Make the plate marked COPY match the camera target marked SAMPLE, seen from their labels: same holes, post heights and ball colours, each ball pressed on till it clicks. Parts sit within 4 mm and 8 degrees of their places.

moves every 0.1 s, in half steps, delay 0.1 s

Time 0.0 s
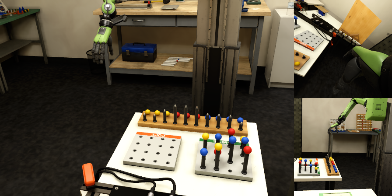C529 R445619568500600500464500407096t515488623i521606624m504606625r487607622e457512635

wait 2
Ri501500500r500489501
Ri502500500m501500500r500458494
Rm502500500r502436467
Rm502500500r503448447
Ri501500500r502476456
Rr501496478
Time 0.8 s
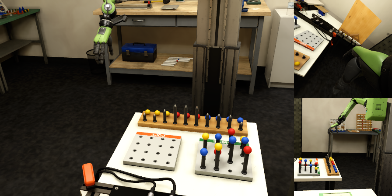C529 R445619568500600500464500407096t515488623i523606624m506606625r489543592e457512635

Rr500499493
Rt500501500i500499500m500499500r500500495
R494502508497502503500t500509501i500488501m500491500
R485506522492508507500t500511501i500485501m500488500
R479514537489514510500t500515501i500487500m500488500
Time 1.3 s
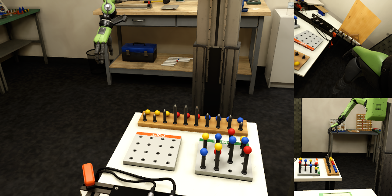C529 R445619569499600499464499407096t515490624i524602625m506604625r490540567e457513636

R480522547487516511500t500512500i500489500m500488500
R491532548486518514500t500513500i500488500m500488500
R502540542488520513500t500513500i500487500m500488500
R516548533491520510500t500513500i500488500m500488500
R528552524494518506500t500511500i500495500m500488500
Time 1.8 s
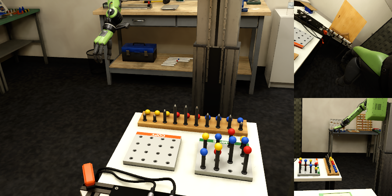C529 R441626579488599489451484414056t515511624i524580625m506584625r490540566e464534662

R543556513496518501500t500508500i500495500m500493500
R554558502497516499500t500502500i500496500m500495500
R566558489499514496500t500502500m500497500
R577556477500512494500t501508498i500496499m500494498r500500499
R576546469499508492500t500502500i501500500m500499500r500501500
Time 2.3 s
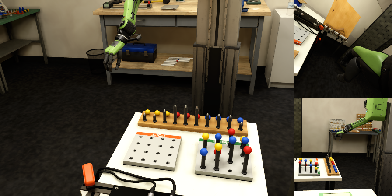C529 R452641582485598488438481424035t515521624i524571625m506572625r490540566e484567674

R567534468499504492500t500508498i500496499m500496499r500500499
R545520478501502496500t499497501i500501501m500502501r500500501
R520508491
hold
Ri500501500
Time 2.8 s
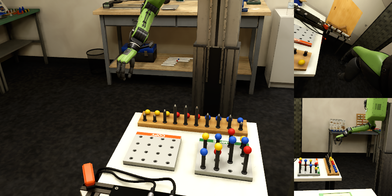C529 R466648576489599489434484426029t515525624i524569626m506570625r490540566e501585670

R503500501
Rr500500499
hold
R503500501500500500500
hold
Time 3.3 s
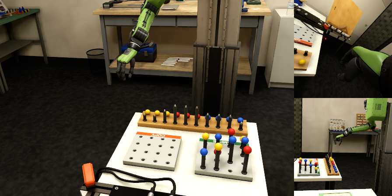C529 R466648576489599488434484426032t514523624i524570626m506571625r490540566e501585670

hold
hold
B499500505
B498500519
B495500537
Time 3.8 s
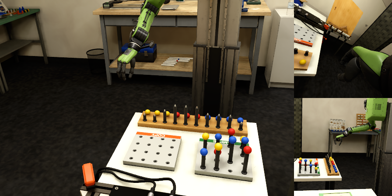C529 R467648575490599488435484426032t514523624i524570626m506571625r490540566e501585670

R501500497 B493500553
B492500563
B492499567
B491499565
B492500556
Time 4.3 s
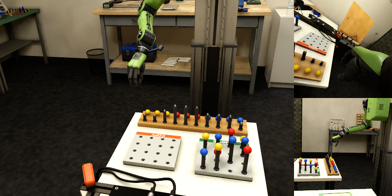C529 R482648555492599487452484414032t514523624i524570626m506571625r490540566e496585656

B494500542
B497500524
hold
R498500502
hold
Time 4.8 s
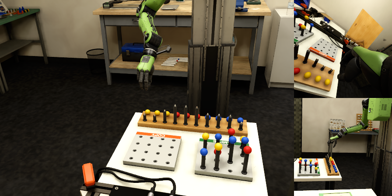C529 R492648546494599486461484409032t514523624i524570626m506571625r490540566e495585647

hold
hold
hold
hold
R500504500
R500514500e500514500
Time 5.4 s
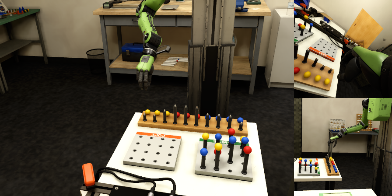C529 R491648547494599486461484409032t514523624i524570626m506571625r490540566e494585647

R500530500e500532500
R500546500e502544500
R500554500e508550500
R502550500e506548500
R502544500e502544500
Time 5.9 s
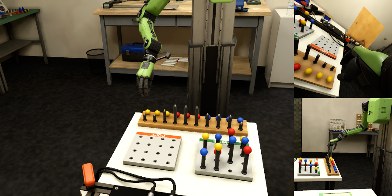C529 R491658547494599486461485409032t514523624i524570626m506571625r490540566e495593647

R500540500e500542500
R500540500e498540500
R500530500e492536502
R502516500e492520502
hold
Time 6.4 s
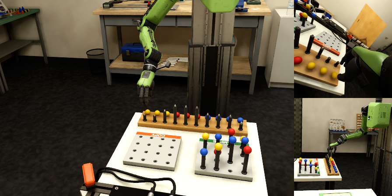C529 R491668547494599486461484409032t514523624i524570626m506571625r490540566e495605647

hold
R500500500 E499500
R500500500 E483497
E454491
E422485
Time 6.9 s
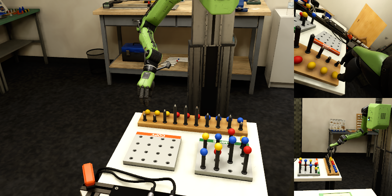C529 R491669547494599486461484409032t514523624i524570626m506571625r490540566e494605647

E400481
E398481
E418484
hold
hold
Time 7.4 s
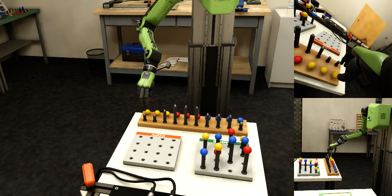C529 R491669547494599486461484409032t514523624i524570626m506571625r490540566e494605647

hold
hold
hold
hold
hold
R501516497
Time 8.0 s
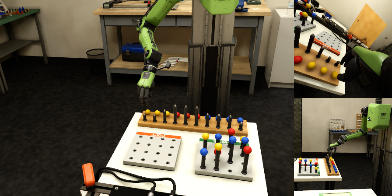C529 R491669547494599486461484409032t514523624i524570626m506571625r490540566e494605647

R501534497500498500500
R501548497500496500500
R501550497
R500544500500498500500
R500530500500498500500
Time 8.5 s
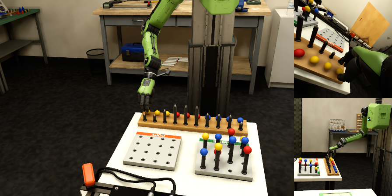C529 R492679546494599486463485408032t514523624i524570626m506571625r490540566e500610646

R500516500
hold
R500500500
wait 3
R499500498
R496500498
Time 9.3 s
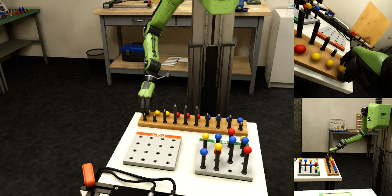C529 R491682546494599486464485408032t514523624i524570626m506571625r490540566e502612645

hold
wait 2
Rt501506500i500494500m500492500
Rm500490500
Ri500494500m500495500
Rt500505500i500494500m500496500
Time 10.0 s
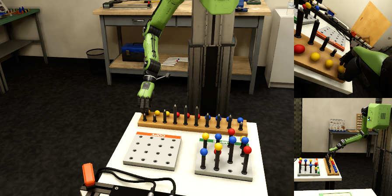C529 R491682546494599486464485408023t515527625i524566626m506565625r490540566e502612645

Rt501513496i499493498m500495497r500500499
Rt502526490i498488495m500488494r500500497
hold
Rt503525491i498487496m500488495r500500497
R502492499t503525491i498486496m499487495r500500497
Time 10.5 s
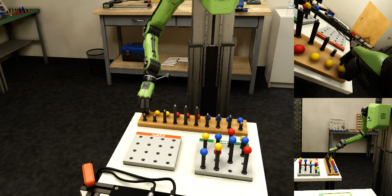C529 R491682546494599486464485408018t515530624i524564625m506563625r490540563e502612645

R502480499
R500464496500504500500r500500497
R496448490500508500500
R493448474500512500500t503524492i497488496m500489496r500501497
R490460454500516500500t503523492
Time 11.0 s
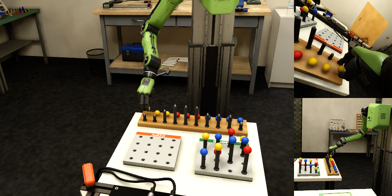C529 R491675545494599486461484409017t515530624i524563625m506562625r490540559e498609645

R490476443500516500500t503522493m500490496r500501498
R489490445500512500500t503521493i499489497r500501499
R491498463500506500500r500501499
R494498483t502520494m500491496r500501499
Rt502519494r500501499
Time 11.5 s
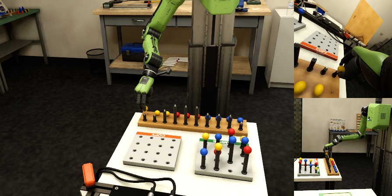C529 R488669533492599487451485414018t515530624i524564626m506562625r490542557e501614634

Ri498490497
Rt502518494
R500506500i498491497m499492497
R498514501t502517495
R498520501500498500500
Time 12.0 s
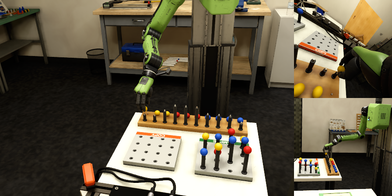C529 R488669532492599486451484414018t515530624i524563626m506562625r490543556e501614634

R497522499t502518494i498490497m500491496
R500518500500498500500
hold
R500502500t502520494
hold
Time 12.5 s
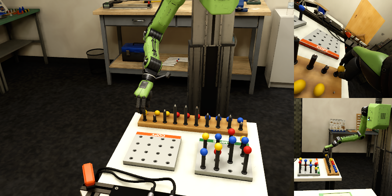C529 R488674533493599486452485413018t515530624i524563626m506562625r490543556e503615633

hold
hold
R500508500500498500500
R498516501
R498520504500498500500t503521493i498489496
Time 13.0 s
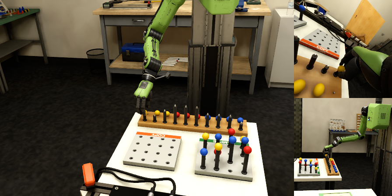C529 R487674532493599486453484413018t515530624i524563626m506562625r490543556e503615633

R496526505t503523492i498487496m500489496
Rt503527490i497485495m500487495
R495522503t503531487i497483494m499485493
Rt504532486m499484493
hold
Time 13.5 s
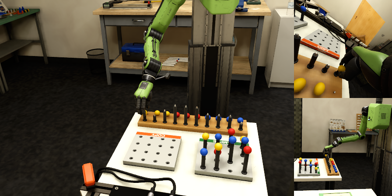C529 R488675533493599485454483413017t515531624i524564625m506562625r490543556e503615633

R495520503t504533486i497482494m500484493
R496504500504502500500t504532486
R497486499504506500500
R499466498502508499500t503530487i497483494m500485493
R505450492500506500500t503526490i498486495m500487494
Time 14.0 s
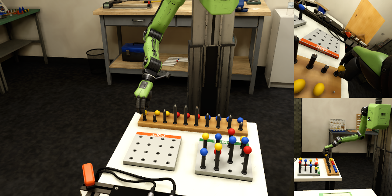C529 R487673532493599487452485414017t515531624i524564626m506562625r490543556e502615633

R525462468500500500500t502518494i499490496m500491496
R547480435500492500500t502517495i499491497m499491497
R562490414500486500500t502517495
R565492407500484500500
R567490408500482500500t502519494
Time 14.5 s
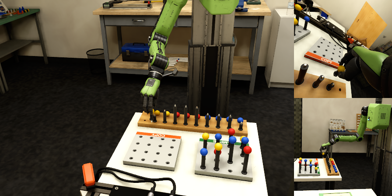C529 R497666519493599486456485412018t515530624i525563625m506562625r490543556e509620624

R569490410500482500500t503523492i498489497m500490495
R567490411500482500500t503526490i497487496m500488494
R562492414500482500500t504529488i497486495m499486493
R551492430498486501500m499487494
R536494452497490499500
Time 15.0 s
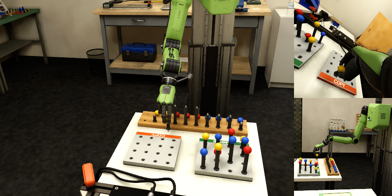C529 R514664495495599486471485406017t515530624i524563625m506562625r490543556e525623601

R520496476t503526490m500488495
R507498493500498500500t502520493i498489497m500491496
hold
Ri498490497
Rt502519494
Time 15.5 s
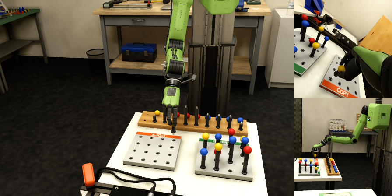C529 R517663491496599485474485405018t515530624i524564626m505562625r490543556e529622595

R501502502
R501514502
R501526502
R501532502500498500500t502521493
R501532502i498489496
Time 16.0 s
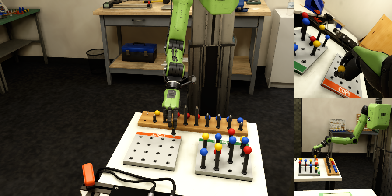C529 R518667491496599485474485405018t515530624i524564626m505562625r490543556e529622595

R501528502t502522492m500490496
R500524500
R500522500t502523492
R500520500500498500500t502524491i498488496m500489495
R500514500
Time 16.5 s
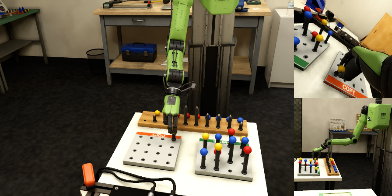C529 R518674491496599485475485404018t515530624i524564625m505562625r490543556e530622595

hold
R501502502500500500500t503526490i498486496m500488495
Rt503529488i498485495m500486494
Rt504532486i497483494m500484493
Rt503526490i498486495m500488494
